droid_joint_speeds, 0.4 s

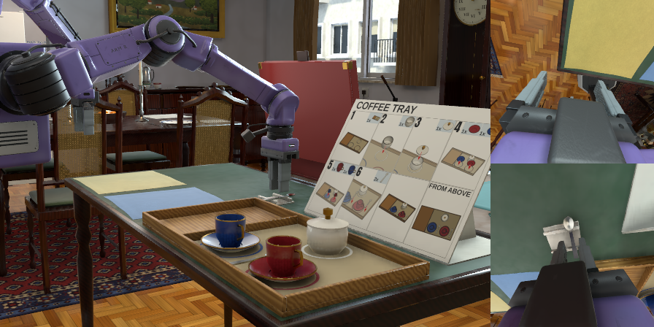R joints 113 -2 -24 57 46 -71 9, 635 -353 46, 0 0 -100, -20 -98 0, 26. L joints 158 -11 -11 113 34 -56 -19, 460 279 153, 0 0 -100, -26 -97 0, 94. Torso joints 693. Base. Camera -433 -1271 342, 71 69 -17, 70 -72 0

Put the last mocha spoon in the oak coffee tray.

[-0.08, 0.02, 0.01, -0.04, -0.01, 0.06, -0.01, 0.72, 0.00, 0.00, 0.00, 0.01, 0.00, 0.00, 0.00, 0.00, 0.000, 0.000, 0.000, 0.000]
